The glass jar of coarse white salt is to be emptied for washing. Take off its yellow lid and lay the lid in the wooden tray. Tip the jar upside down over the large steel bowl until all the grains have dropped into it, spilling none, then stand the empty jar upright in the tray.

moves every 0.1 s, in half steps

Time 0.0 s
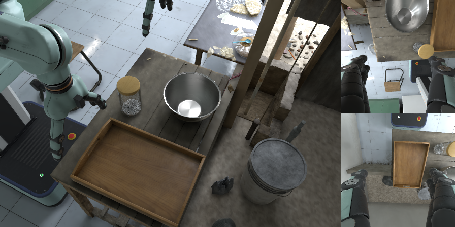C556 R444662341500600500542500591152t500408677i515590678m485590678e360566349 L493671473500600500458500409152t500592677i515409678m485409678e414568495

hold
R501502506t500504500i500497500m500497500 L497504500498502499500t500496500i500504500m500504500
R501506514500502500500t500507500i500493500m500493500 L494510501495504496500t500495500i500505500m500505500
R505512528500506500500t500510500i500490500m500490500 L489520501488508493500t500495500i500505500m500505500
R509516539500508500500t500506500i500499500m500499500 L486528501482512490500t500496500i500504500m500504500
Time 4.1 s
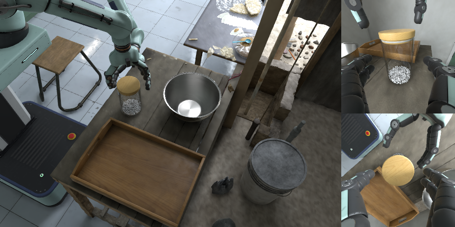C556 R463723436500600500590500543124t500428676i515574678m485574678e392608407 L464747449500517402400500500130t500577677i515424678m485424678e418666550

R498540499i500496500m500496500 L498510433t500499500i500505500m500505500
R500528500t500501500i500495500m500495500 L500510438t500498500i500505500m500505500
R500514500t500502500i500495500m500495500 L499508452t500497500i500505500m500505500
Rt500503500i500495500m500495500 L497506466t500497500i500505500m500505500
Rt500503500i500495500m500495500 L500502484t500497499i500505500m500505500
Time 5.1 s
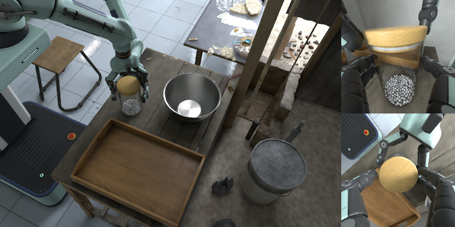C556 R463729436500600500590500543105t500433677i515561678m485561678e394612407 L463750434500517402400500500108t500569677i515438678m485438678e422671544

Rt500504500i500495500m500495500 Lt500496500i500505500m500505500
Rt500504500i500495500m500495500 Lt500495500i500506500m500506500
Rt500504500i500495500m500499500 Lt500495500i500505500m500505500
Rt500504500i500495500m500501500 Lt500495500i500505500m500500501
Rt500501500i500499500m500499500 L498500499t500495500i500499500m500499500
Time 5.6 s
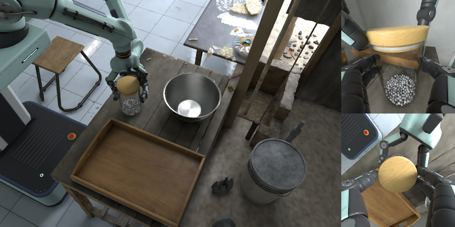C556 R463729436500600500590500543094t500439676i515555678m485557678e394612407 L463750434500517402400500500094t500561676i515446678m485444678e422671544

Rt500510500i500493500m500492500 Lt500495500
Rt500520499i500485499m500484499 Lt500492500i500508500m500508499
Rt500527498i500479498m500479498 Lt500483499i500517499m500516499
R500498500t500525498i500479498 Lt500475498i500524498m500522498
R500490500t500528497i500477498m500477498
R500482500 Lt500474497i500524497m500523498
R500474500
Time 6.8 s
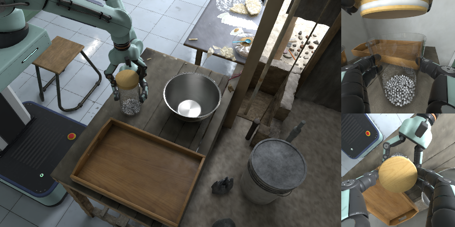C556 R463719436500600500591500543090t500441676i515554678m485555678e391606406 L463750434500517402400500500088t500557676i515447678m485446678e422671544

R500484500
R500494500
hold
hold
R497500487500498500500
R496500471500494500500
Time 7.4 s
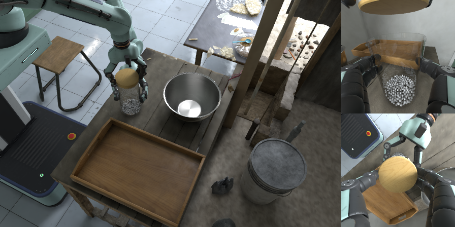C556 R463718435500600500590500543090t500441677i515554678m485555678e391605406 L463750434500517402400500500088t500557676i515447678m485446678e422671544

R494498448500488500500e499478473
R491498427500482500500
R488500409500478500500
R487502398499476502500
R485506393499476502500
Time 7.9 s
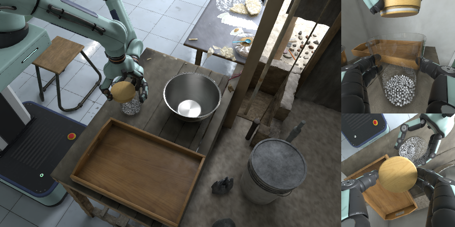C556 R461718415500600500582500558090t500441677i515554678m485555678e391597393 L463750434500517402400500500088t500557676i515447678m485446678e422671544

R486510395500478500500 L500496500
R487518398500478500500 L501486498
R487530398499478502500 L501468498
R487546406499482502500 L508444496500498503500
R487560416500486500500 L517424496501496506500
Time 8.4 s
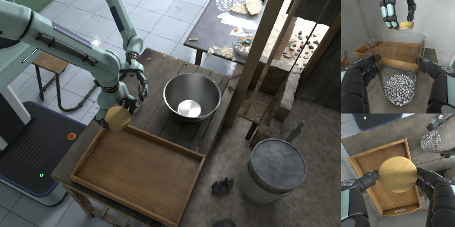C556 R457723390500600500570500572090t500441676i515554678m485555678e392596374 L464746434500517402400500500088t500557676i515447678m485446678e422666546

R490578434500492500500 L528408492499494510500
R493590450 L537402490497492516500
R495596459 L548404486496488520500
R497594466 L558412483496486523500
R496588476 L564430480495484527500
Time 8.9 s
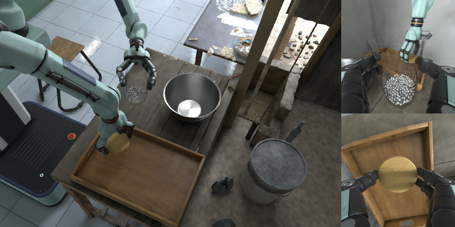C556 R455748374499600500566501575090t500441677i515554678m485555678e398612366 L475720431507517402402484490088t500557676i515447678m485446678e425648546

R496580486 L569450480493484530500
R498566493 L571470481491482532500
R501552498 L571484481491482532500
R501536498 L569494480493482533500
R500524500 L566498480493482533500
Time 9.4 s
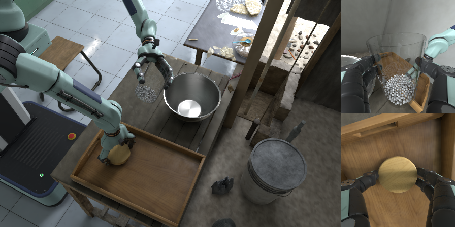C556 R455764372499600500566501575090t500441677i515554678m485555678e401625365 L492712426517514402412458479088t500557676i515447678m485446678e432644537

L559500482493484530500
R497502500 L551500485495486525500
L540500489496490517500
L525500492497492513500
L511500496
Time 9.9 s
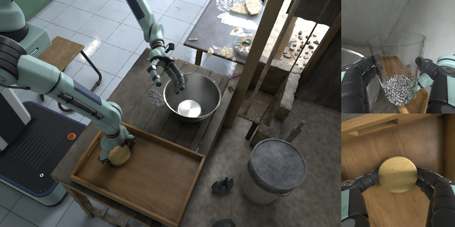C556 R455766372500600500566500575090t500441676i515554678m485555678e401626365 L507713422525513404428437473088t500557676i515446678m485445678e437646530

hold
hold
hold
hold
hold
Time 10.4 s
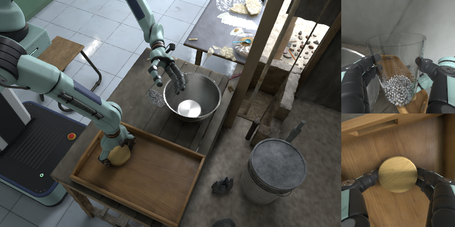C556 R455766372500600500566500575090t500441676i515554678m485555678e401626365 L507713422526513404428436472088t500557676i515446678m485445678e437646530

hold
R500500500500498500500t500515499i500487499m500488499 L500498500499498507500
Rt500501500i500499500m500499500 L502500501496498515500
Rt500499500i500501500m500501500 L504500501492498522500
L504502501490496531500
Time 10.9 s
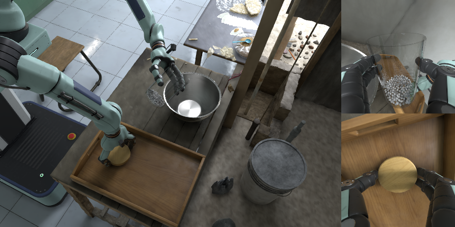C556 R455766372500600500565500576093t500439676i515555678m485556678e401626365 L508713422526513404434429473088t500557676i515446678m485445678e438645529

Rt500500501i500501500m500501500 L504504501489496535500
R499496502t500499500i500501500m500501500 L503504503488496537500
R499486502t500496500i500504500m500504500 L503504503488496537500
R500470500t500493499i500510500m500509500 L505504504489494538500
R500448500t500490500i500512500m500511500 L504504501489496538500
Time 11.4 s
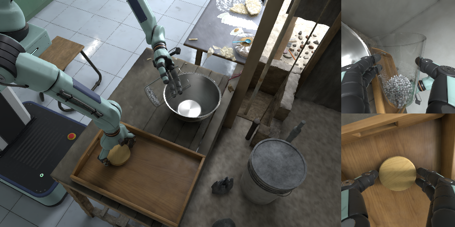C556 R455763372500600500565500576102t500435676i515559678m485560678e401623365 L509715423526511404463409480088t500556676i515446678m485445678e439645526

R497428497t500490500i500512500m500512500 L504504501488496537500
R492412491t500493500i500509500m500509500 L503506503488496537500
R484404482t500497500 L503506503488496537500
R472408468t500499500 L503502500488496537500
R460416454 L504502501489496535500
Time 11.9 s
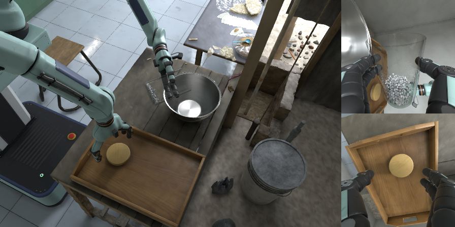C556 R452741368500600500565500576124t500426676i515572678m485573678e394603361 L510717423526508404496401490088t500556676i515446678m485445678e441646522

R452426442 L504500501490496534500
R448434438 L503500500490496534500
R449444442e454444467 L503498500490498534500
R459454450 L504498501489498532500
R470466464 L506498502489498532500
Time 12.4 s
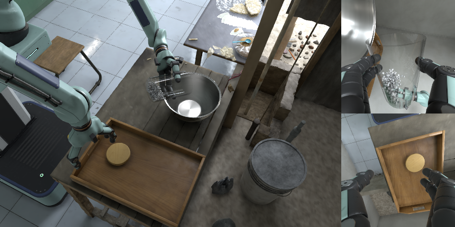C556 R439724354501600500565500576124t500425676i515572678m485573678e381586351 L511717423526507404526403500088t500556676i515446678m485445678e443645519

R479476475 L506498502489498532500
R489488488 L507498501491498532500t500474497
L507498501491498532500
L510498503490498531500
L513498506489498532500
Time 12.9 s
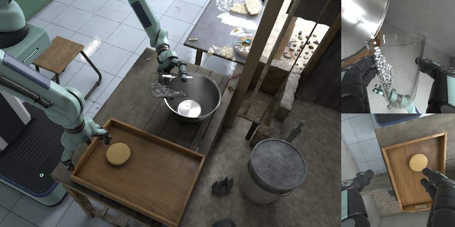C556 R437721350500600500565500576124t500425676i515572678m485573678e379584349 L514717424526505404552415510088t500556676i515446678m485445678e444646516

L516498506489498532500
L518498507489498532500
L519500505490498534500
L520498507489498535500
L524498509488498537500
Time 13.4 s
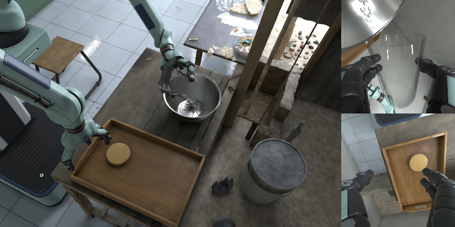C556 R437721350500600500565500576124t500425676i515572678m485573678e379584349 L519717425526503403575437518088t500556676i515446678m485445678e446648512

L525500511488498537500
L525498508488500537500
L525498508488500537500
L526498509489498535500
L525500511489498535500
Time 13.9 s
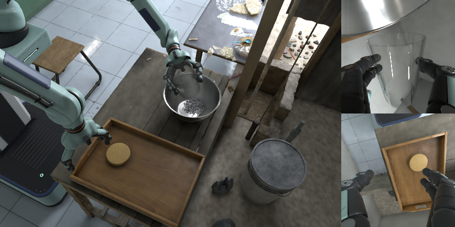C556 R437721350500600500565500576124t500425676i515572678m485573678e379584349 L525717428526501403592468524088t500556676i515446678m485445678e447652506

L526498509489498535500
L524498509490500534500
L519498505494500526500
L513498503496498517500
L506498502
